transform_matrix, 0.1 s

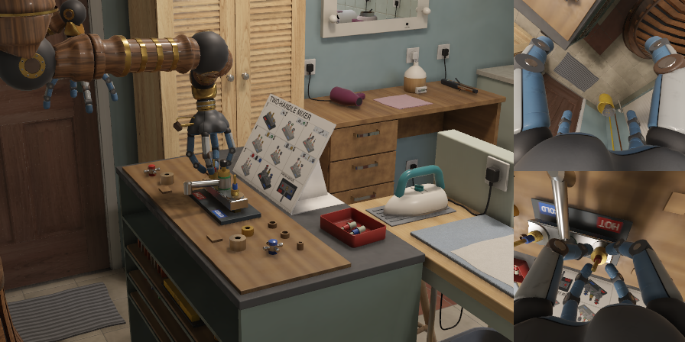R 658 136 113, 0 -22 -98, 55 81 -18, 41, tips 0 -30 178, 30 0 178, 0 31 179, -31 0 179. L 343 487 283, 0 0 -100, 0 -100 0, 195, tips 0 110 179, 110 0 179, 0 -110 179, -110 0 179. Base. Camera -133 -1830 884, 40 85 -35, 90 -43 -1
right matrix: -0.835 0.551 0.001 0.658 0.537 0.815 -0.217 0.136 -0.120 -0.180 -0.976 0.113; gripper: 0.041; thumb: 0.000 -0.030 0.178; index: 0.030 0.000 0.178; middle: 0.000 0.031 0.179; ring: -0.031 0.000 0.179
left matrix: 1.000 0.000 -0.002 0.343 0.000 -1.000 -0.002 0.487 -0.002 0.002 -1.000 0.283; gripper: 0.195; thumb: 0.000 0.110 0.179; index: 0.110 0.000 0.179; middle: 0.000 -0.110 0.179; ring: -0.110 0.000 0.179
base: 0.000 0.000 0.000

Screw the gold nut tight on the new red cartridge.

right matrix: -0.983 0.182 0.009 0.657 0.176 0.960 -0.217 0.136 -0.048 -0.212 -0.976 0.113; gripper: 0.042; index: 0.031 0.000 0.179
left matrix: 1.000 0.000 -0.003 0.342 0.000 -1.000 -0.003 0.487 -0.003 0.003 -1.000 0.283
